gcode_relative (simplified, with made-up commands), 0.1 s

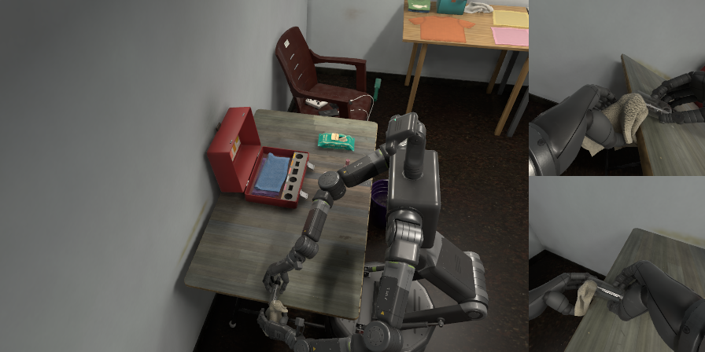R 468 318 750, -3 45 -89, 100 6 0, 27, tips 15 26 124, 20 68 125, 3 68 125, -13 61 121, -28 63 109. L 467 373 684, 28 -88 -38, -95 -31 1, 61, tips 15 -10 125, 21 -86 125, 4 -85 125, -12 -81 122, -27 -82 109. Base. Camera 248 1167 2257, 19 -68 -71, -97 -23 -4

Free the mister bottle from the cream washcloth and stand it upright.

T1 G91 G1 X0.0 Y0.0 Z0.0 A0.0 B0.0 C0.0 S12.4
T2 G91 G1 X0.0 Y0.0 Z0.0 A0.0 B0.0 C0.0 S59.1
T2 M100 (thumb) -0.2 -1.6 0.0
T2 M100 (middle) 0.1 1.1 0.0
T2 M100 (ring) 0.0 1.2 0.0
